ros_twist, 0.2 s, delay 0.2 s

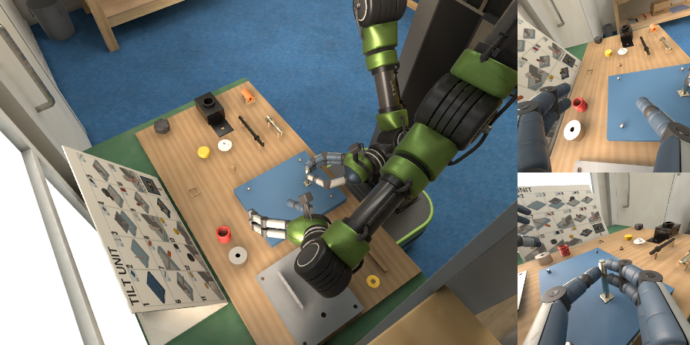R 420 65 88, 82 -55 -18, -56 -83 -3, 4, tips 0 -11 145, 12 10 147, -12 10 147. L 582 132 148, 17 -87 -47, -94 -1 -34, 91, tips 0 55 145, 12 -53 147, -12 -53 147. Base. Camera 793 457 886, -27 -49 -83, -85 53 -4

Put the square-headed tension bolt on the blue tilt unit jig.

right_twist: {linear: {x: -0.004, y: 0.005, z: -0.001}, angular: {x: -0.05, y: -0.04, z: 0.04}}
right_gripper: {position: 0.000}
right_thumb: {thumb_x: 0.000, thumb_y: 0.000, thumb_z: 0.000}
right_index: {index_x: 0.000, index_y: -0.007, index_z: -0.004}
right_middle: {middle_x: 0.000, middle_y: 0.000, middle_z: 0.000}
left_twist: {linear: {x: 0.000, y: 0.000, z: 0.000}, angular: {x: 0.00, y: 0.00, z: 0.00}}
left_gripper: {position: 0.092}
left_thumb: {thumb_x: 0.000, thumb_y: 0.000, thumb_z: 0.000}
left_index: {index_x: 0.000, index_y: 0.000, index_z: 0.000}
left_middle: {middle_x: 0.000, middle_y: 0.000, middle_z: 0.000}
cmd_vel: {linear: {x: 0.000, y: 0.000}, angular: {z: 0.00}}
